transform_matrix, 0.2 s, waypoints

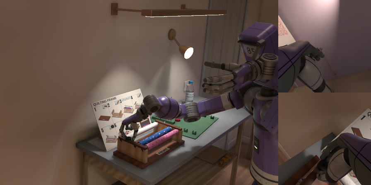R 616 -194 120, -1 -1 -100, 91 -41 0, 29, tips 15 25 125, 24 68 125, 6 69 125, -10 40 65. L 407 301 589, 96 -27 0, -26 -93 28, 96, tips 15 12 123, 21 -106 124, 4 -106 125, -13 -107 122. Base. Camera 696 1197 805, -8 -95 -30, -100 7 4
right matrix: 0.414 0.910 -0.005 0.616 0.910 -0.414 -0.006 -0.194 -0.007 -0.002 -1.000 0.120; gripper: 0.029; thumb: 0.015 0.025 0.125; index: 0.024 0.068 0.125; middle: 0.006 0.069 0.125; ring: -0.010 0.040 0.065
left matrix: 0.079 -0.258 0.963 0.407 0.264 -0.926 -0.270 0.301 0.961 0.276 -0.005 0.589; gripper: 0.096; thumb: 0.015 0.012 0.123; index: 0.021 -0.106 0.124; middle: 0.004 -0.106 0.125; ring: -0.013 -0.107 0.122
base: 0.000 0.000 0.000

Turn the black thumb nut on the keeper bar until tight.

right matrix: -0.094 0.996 -0.006 0.617 0.996 0.094 0.006 -0.195 0.007 -0.006 -1.000 0.121
left matrix: 0.079 -0.257 0.963 0.407 0.264 -0.926 -0.268 0.301 0.961 0.276 -0.005 0.590
